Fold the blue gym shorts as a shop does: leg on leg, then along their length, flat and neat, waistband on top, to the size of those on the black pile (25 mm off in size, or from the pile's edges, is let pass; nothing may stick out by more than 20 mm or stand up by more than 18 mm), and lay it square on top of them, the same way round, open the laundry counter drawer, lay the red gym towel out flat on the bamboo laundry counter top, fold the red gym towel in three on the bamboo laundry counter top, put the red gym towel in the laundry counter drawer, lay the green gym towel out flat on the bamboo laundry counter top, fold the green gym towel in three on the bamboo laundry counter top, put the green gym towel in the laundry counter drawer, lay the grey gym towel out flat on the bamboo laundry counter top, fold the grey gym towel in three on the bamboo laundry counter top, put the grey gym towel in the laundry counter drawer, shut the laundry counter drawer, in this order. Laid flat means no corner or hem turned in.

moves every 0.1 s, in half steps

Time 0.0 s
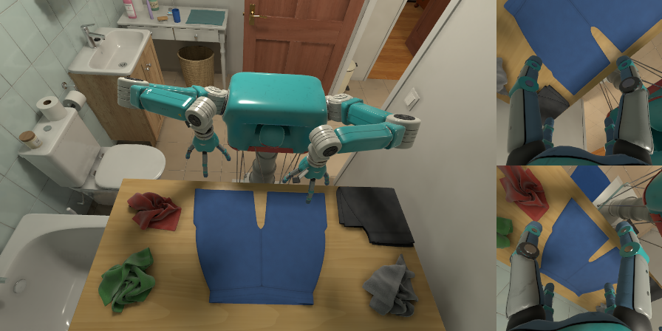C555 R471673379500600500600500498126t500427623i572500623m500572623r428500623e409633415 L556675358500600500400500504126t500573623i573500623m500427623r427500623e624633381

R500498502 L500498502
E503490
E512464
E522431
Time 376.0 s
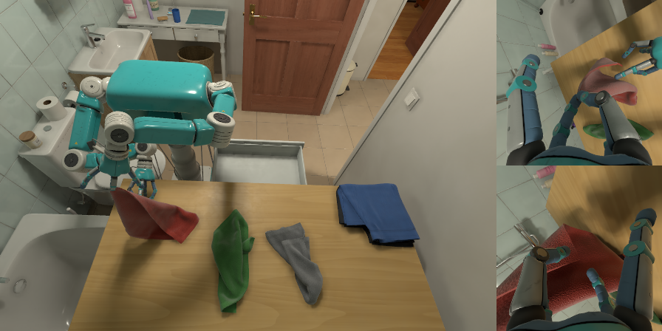C555 R400727364497553416597522511040t500473623i592500612m500526623r408500612e331712398 L401666344466588468465520592000t500504622i575500622m500497623r417500619e481646388

R491498478
R493498480
R496498484498498498500
R498498492
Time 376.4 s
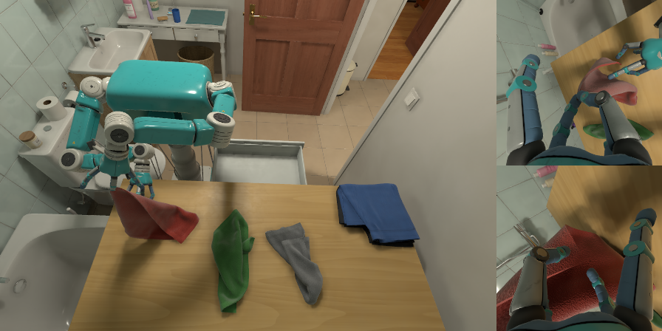C555 R399728359498553415597522511040t500473623i592500612m500526623r408500612e328711398 L401666344466588468465520592000t500504622i575500622m500497623r417500619e481646388

R498498500500500500500
hold
hold
Rt500504500m500495500
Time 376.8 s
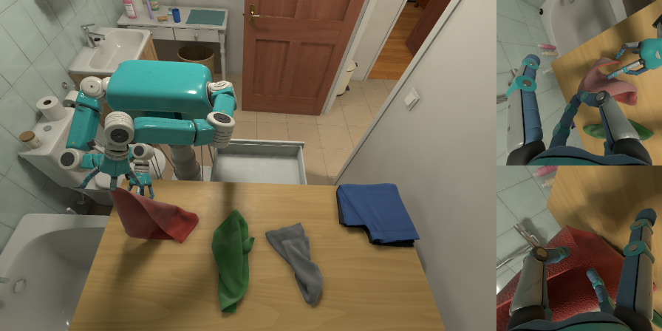C555 R399728359498553415597522511040t500473623i592500612m500526623r408500612e328711398 L401666344466588468465520592000t500504622i575500622m500497623r417500619e481646388

Rt500505500
Rt500505500m500494500
Rt500505500m500494500
Rt500505500m500494500
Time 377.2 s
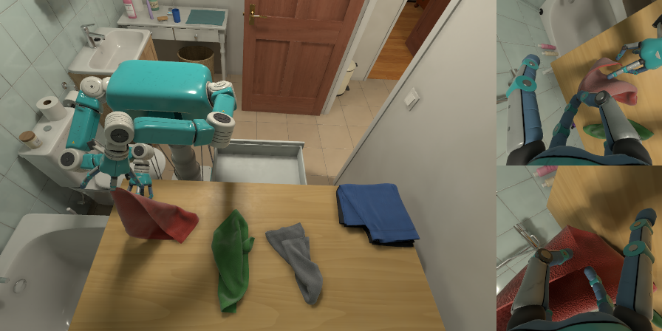C555 R399728359498553415597522511027t500480623i592500612m500520624r408500612e328711398 L401666344466588468465520592000t500504622i575500622m500497623r417500619e481646388

Rt500505500m500494500
Rt500505500m500494500
Rt500505500m500494500
Rt500505500m500494500
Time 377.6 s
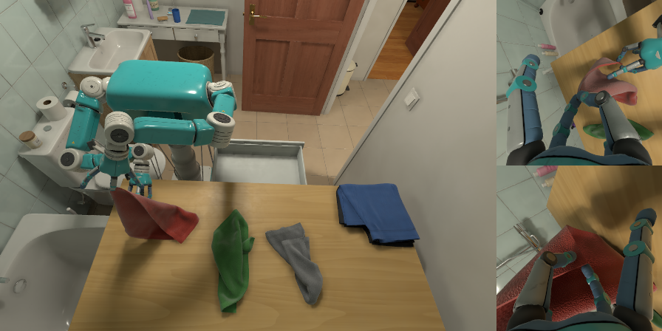C555 R399728359498553415597522511014t500486623i592500612m500513624r408500612e328711398 L401666344466588468465520592000t500504622i575500622m500497623r417500619e481646388

Rt500505500m500494499
Rt500505500m500494499
Rt500505500m500494500
Rt500505500m500495500
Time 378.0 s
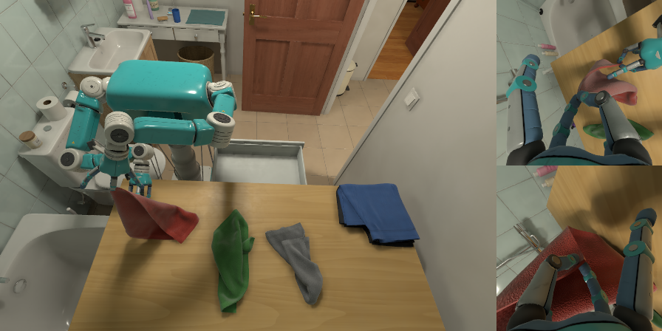C555 R399728359498553415597522511003t500491624i592500612m500507624r408500612e328711398 L401666344466588468465520592000t500504622i575500622m500497623r417500619e481646388

Rt500505500m500494501
Rt500506499m500492501
Rt500508499m500491500
Rt500509498
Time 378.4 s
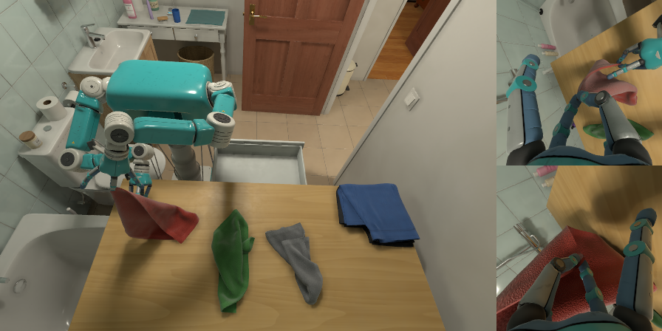C555 R399728359498553415597522511001t500492626i592500612m500507628r408500612e328711398 L401666344466588468465520592000t500504622i575500622m500497623r417500619e481646388

Rt500509495m500486494
Rt500518488i501500499m500471483r498500498
Rt500526481i499500501m500459471r501500501
Rt500528479i496500503m500458467r503500503
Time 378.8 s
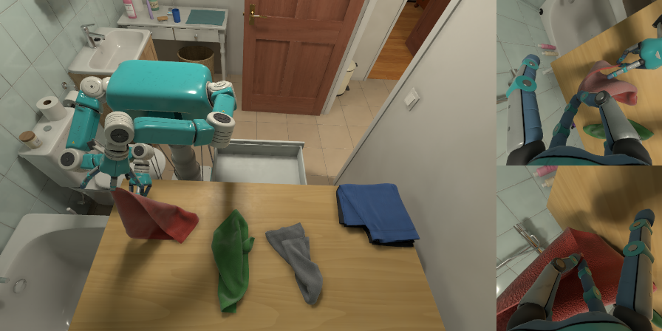C555 R399728359498553415597522511000t500492626i591500613m500504627r409500613e328711398 L401666344466588468465520592000t500504622i575500622m500497623r417500619e481646388

Rt500528480i496500503r504500503
Ri495500503r504500503
Ri495500503m500460468r504500503
Ri495500503
Ri494500503
